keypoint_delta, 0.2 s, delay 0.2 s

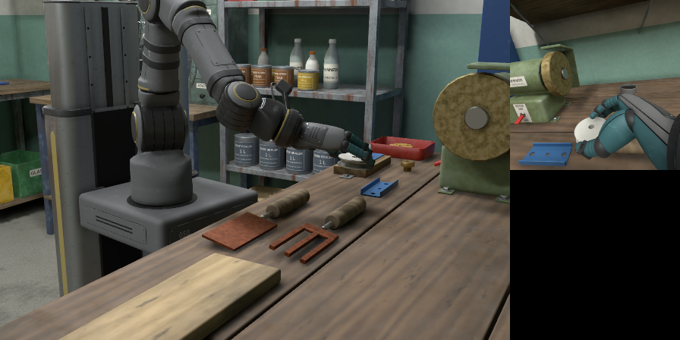R 168 229 992, 62 59 52, 69 -9 -72, 45, tips 13 10 105, 18 65 105, 3 71 106. Base. Camera 312, 0 25 97, 100 0 0

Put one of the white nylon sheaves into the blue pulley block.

R548493591469495515465498556t499519497i499492499m501488498 B500500500
